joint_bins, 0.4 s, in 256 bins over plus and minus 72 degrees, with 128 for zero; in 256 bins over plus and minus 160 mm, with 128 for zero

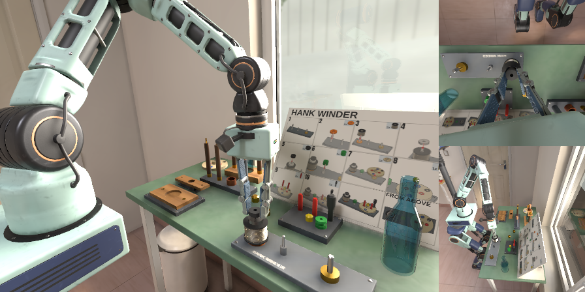R joints -18 35 -67 125 46 49 92, 336 -230 880, 1 0 -100, -16 99 0, 29. Torso joints 311. Base. Camera -71 -485 1157, 73 62 -27, 63 -77 -8

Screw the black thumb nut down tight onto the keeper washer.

123 138 118 128 138 136 173 47 128 128 128 128
